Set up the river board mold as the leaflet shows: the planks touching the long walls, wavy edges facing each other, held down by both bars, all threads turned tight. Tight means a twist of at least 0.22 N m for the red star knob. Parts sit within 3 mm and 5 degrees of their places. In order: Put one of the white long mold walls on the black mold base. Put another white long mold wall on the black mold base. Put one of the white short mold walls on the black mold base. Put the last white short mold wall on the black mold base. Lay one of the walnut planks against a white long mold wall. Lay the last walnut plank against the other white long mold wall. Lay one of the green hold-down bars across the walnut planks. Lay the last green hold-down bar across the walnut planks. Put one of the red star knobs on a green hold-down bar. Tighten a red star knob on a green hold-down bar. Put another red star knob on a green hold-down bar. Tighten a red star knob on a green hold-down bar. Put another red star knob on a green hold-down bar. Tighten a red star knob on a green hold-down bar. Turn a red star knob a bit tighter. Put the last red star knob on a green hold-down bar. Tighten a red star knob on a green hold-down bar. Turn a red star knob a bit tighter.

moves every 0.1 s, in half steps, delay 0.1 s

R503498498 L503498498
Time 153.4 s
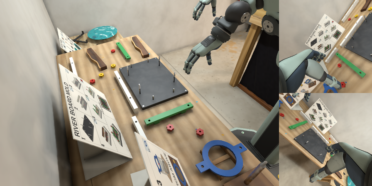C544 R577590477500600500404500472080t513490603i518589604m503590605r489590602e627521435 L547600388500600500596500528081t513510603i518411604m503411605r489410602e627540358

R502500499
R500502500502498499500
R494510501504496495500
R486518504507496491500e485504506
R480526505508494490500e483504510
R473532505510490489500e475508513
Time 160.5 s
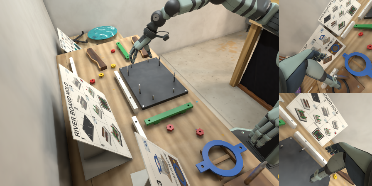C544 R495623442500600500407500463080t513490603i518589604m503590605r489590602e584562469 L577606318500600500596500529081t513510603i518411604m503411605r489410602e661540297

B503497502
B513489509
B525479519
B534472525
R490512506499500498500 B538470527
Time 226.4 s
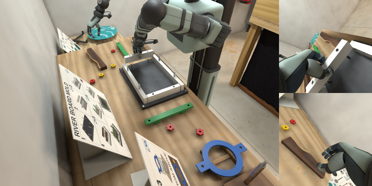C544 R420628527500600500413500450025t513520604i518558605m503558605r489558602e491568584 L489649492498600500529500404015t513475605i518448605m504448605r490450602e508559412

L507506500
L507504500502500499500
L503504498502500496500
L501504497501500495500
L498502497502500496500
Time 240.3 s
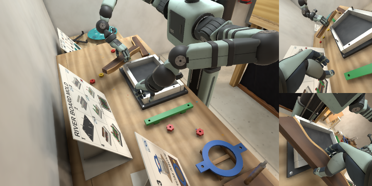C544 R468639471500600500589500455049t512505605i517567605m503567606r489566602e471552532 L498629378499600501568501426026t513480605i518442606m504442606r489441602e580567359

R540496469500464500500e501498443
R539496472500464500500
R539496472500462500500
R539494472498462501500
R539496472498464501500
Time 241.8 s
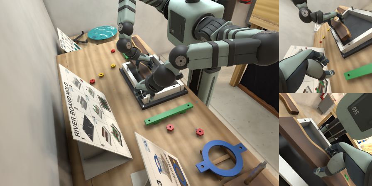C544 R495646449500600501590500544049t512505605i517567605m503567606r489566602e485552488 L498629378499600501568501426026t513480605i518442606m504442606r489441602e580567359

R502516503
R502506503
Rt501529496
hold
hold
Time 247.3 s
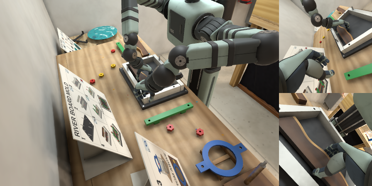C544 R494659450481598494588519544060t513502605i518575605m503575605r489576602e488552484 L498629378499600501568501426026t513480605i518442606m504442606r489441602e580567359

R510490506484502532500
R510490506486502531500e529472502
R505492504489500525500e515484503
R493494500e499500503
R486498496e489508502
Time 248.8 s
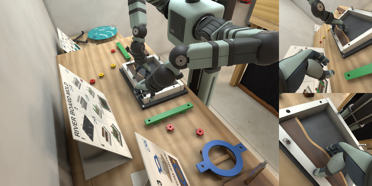C544 R488657448457589484579546541062t512503605i518578605m503578605r489576602e491548485 L498629378499600501568501426026t513480605i518442606m504442606r489441602e580567359

R505500504t500496500i500501501m500501500r500504500
R517500509t500494500i500503501m501504500r500506500
R520492511500500500500i500504501m501505500
R513474511i500503500m500504500
R500460512496506498500m500501500
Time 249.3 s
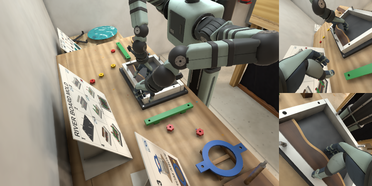C544 R491655449456588484579546541072t512497604i518582606m504582605r489582602e492545486 L498629378499600501568501426026t513480605i518442606m504442606r489441602e580567359

R484454516494514494500
R471458522491520493500
R463464529490526492500
R465472532488530491500
R473476537488530491500
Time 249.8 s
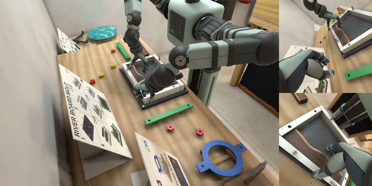C544 R484645455459590484588543520073t512497604i518582606m504582605r489582602e486539502 L498629378499600501568501426026t513480605i518442606m504442606r489441602e580567359

R477478537489530490500e467500573
R477480537489530490500
R477482539489530490500
R477480539489532490500
R477478537489532490500
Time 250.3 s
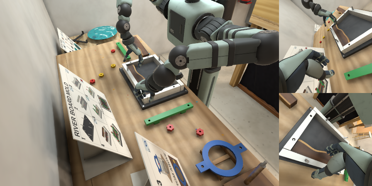C544 R478639464463592486593535490073t512497604i518582606m504582605r489582602e480539522 L498629378499600501568501426026t513480605i518442606m504442606r489441602e580567359

R477480537490530492500
R479482536490528492500
R482484532491526493500
R486488524495518496500
hold
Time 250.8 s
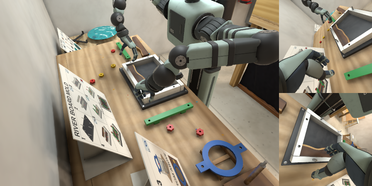C544 R473635472466593487590527465073t512497604i518582606m504582605r489582602e479541538 L498629378499600501568501426026t513480605i518442606m504442606r489441602e580567359

hold
R502498499500500500500
hold
B497501500
B488502500
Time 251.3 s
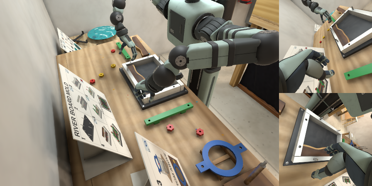C544 R473635472467594488589527464073t512497604i518582606m504582605r489582602e480541538 L498629378500600501568501426026t513480605i518442606m504442606r489441602e580567359

B476505500
B463508500
B452510500
B445511500
B440512500
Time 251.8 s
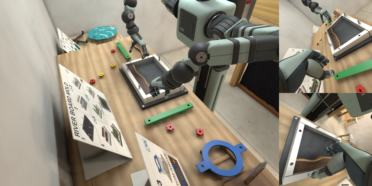C544 R494635476466593487589527464073t512497604i518582606m504582605r489582602e501540543 L519629382499600501568501426026t513480605i518442606m504442606r489441602e602567363

R497502502 B438513500
B439513500
B443512500
B450511500
B459509500
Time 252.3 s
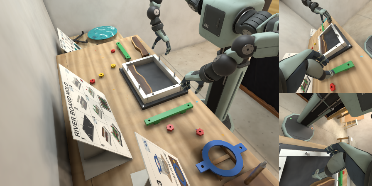C544 R526635482466593488589527464073t512497604i518582606m504582605r489582602e532541548 L551629388499600501568501426026t513480605i518442606m504442606r489441602e632567368

B469507500
B482504500
hold
hold
hold
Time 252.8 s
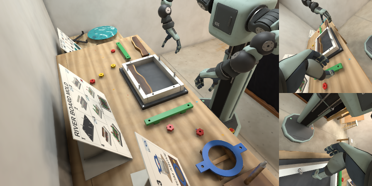C544 R534635483467593488589527464073t512497604i518582606m504582605r489582602e541541549 L559629389499600501568501426026t513480605i518442606m504442606r489441602e641566370

hold
hold
hold
L504498502
hold
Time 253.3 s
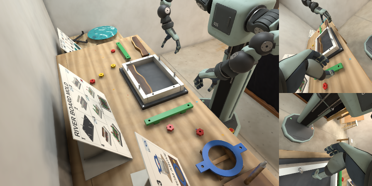C544 R534635483466593488589527464073t512497604i518582606m504582605r489582602e541541549 L560629389499600501568501426026t513480605i518442606m504442606r489441602e642567370

hold
hold
R499500510497506499500
R494502517496512498500
R486504524494520494500
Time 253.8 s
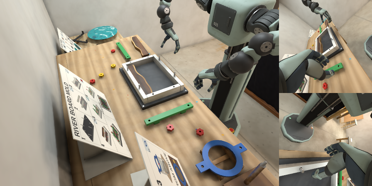C544 R533635485467594488588526460073t512497604i518582606m504582605r489582602e541542552 L559629389499600501568501426026t513480605i518442606m504442606r489441602e642567370

R481504530493524492500
R476506535492530491500
R475508540490534492500
R476508542490534492500
R475506540492534491500
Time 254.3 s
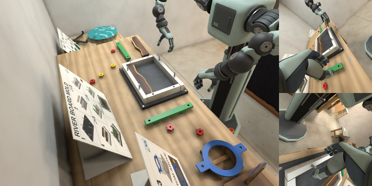C544 R527637493471595489575515436073t512497604i518582606m504582605r489582602e541548566 L559629389499600501568501426026t513480605i518442606m504442606r489441602e641567370

R475506540492536491500
R473508541493536492500
R473508541493536492500
R473508541493536492500
R475508540493536492500
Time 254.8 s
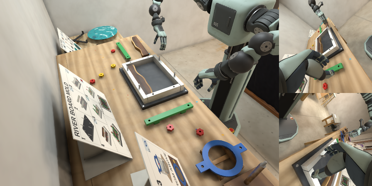C544 R520640504476597491550505414073t512497604i518582606m504582605r489582602e545555581 L559629389499600501568501426026t513480605i518442606m504442606r489441602e641567370

R475508540493536492500
R475506540493536492500e520540546
R475508540495536491500e520538542
R475508540495536491500
R475508540495536491500
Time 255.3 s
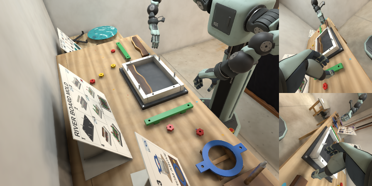C544 R513642514481598493519496402073t512497604i518582606m504582605r489582602e551565592 L559629389499600501568501426026t513480605i518442606m504442606r489441602e641567370

R475506540496536493500
R477506539496536493500
R477508539496538493500
R475508540496538493500
R475506540496536493500e521552525
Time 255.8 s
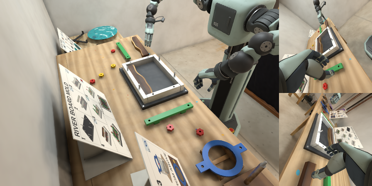C544 R506645524486599494484492402073t512497604i518582606m504582605r489582602e557575601 L559629389499600501568501426026t513480605i518442606m504442606r489441602e641567370

R477506539499536494500e520574526
R477508539499536494500e516576519
R478508541499538494500
R478508541499538494500
R477506539499536494500e508520505
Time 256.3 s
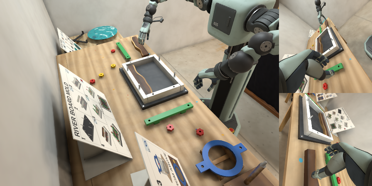C544 R499647534490599496451492413073t512497604i518582606m504582605r489582602e562593605 L559629389499600501568501426026t513480605i518442606m504442606r489441602e641567370

R477506539499536494500e506500506
R477508539500536493500
R476508538501536495500
R476506538500538496500
R477506539500538496500
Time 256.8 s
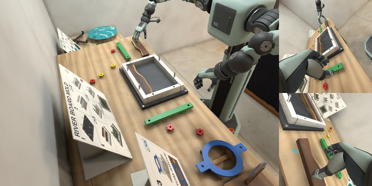C544 R492649545496600498425496435073t512497604i518582606m504582605r489582602e564594605 L559629389499600501568501426026t513480605i518442606m504442606r489441602e641567370

R477508539501536495500
R478510534501532495500
R482512529501528497500
R487518522502522499500
R493520516502514499500
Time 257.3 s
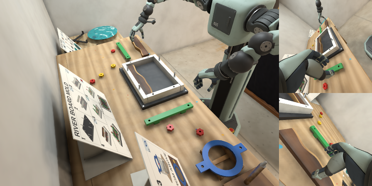C544 R486653553500600500409499458073t512497604i518582606m504582605r489582602e562591605 L559629389499600501568501426026t513480605i518442606m504442606r489441602e641567370

R498518508
R501514502500502500500
R503506501500502500500
R503502501
hold
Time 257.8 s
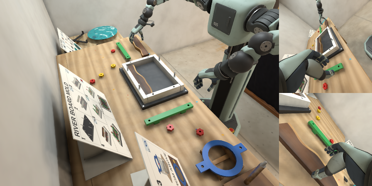C544 R486656554500600500408500462073t512497604i518582606m504582605r489582602e561590604 L559629389499600501568501426026t513480605i518442606m504442606r489441602e641567370

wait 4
R503498498
hold
hold
hold
R505512497
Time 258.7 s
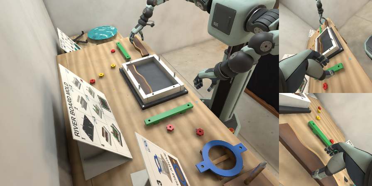C544 R486656554500600500408500461073t512497604i518582606m504582605r489582602e561590604 L559629389499600501568501426026t513480605i518442606m504442606r489441602e641567370

R508526493
R508534493
R506536494t500502500i500499500m500499500r500499500
R503530498t500501500i500498500m499500500r500498500
R503520501t500507501i500497501m500498500
